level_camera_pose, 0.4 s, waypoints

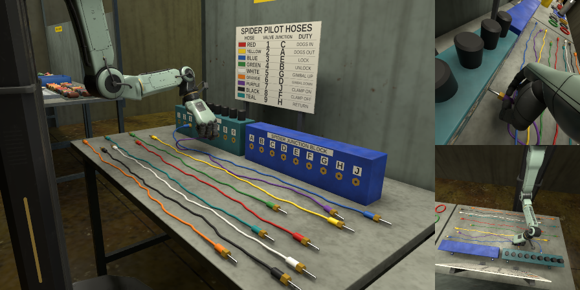R -45 362 1288, 0 97 26, 60 21 -78, 3, tips 23 40 129, 25 69 131, 8 54 76, -13 52 67. Base. Camera 415, 0 29 96, 100 0 0
R489590572500597526560521422003t500500500i500500500m500500500r500500500 B500500500

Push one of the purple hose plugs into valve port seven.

R491590573500597526560521423000t500508496i501491496
